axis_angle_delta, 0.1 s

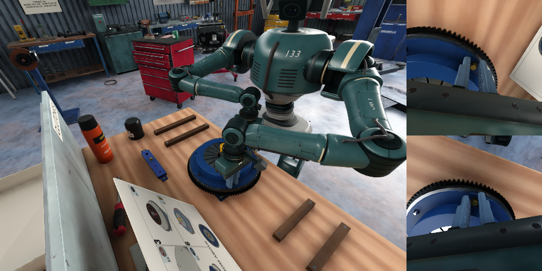R 261 10 90, -1 0 -100, -42 91 1, 16. L 456 101 90, 1 0 -100, 100 -7 1, 16. Base. Camera 777 347 593, -52 -61 -60, -74 68 -5

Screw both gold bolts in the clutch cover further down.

right position: 0.1 0.1 0.0; rotation: 0.00 0.00 -1.00 7.5; gripper: 0.0
left position: 0.0 0.0 0.0; rotation: 0.00 0.00 -1.00 7.5; gripper: 0.0
base: 0.0 0.0 0.0
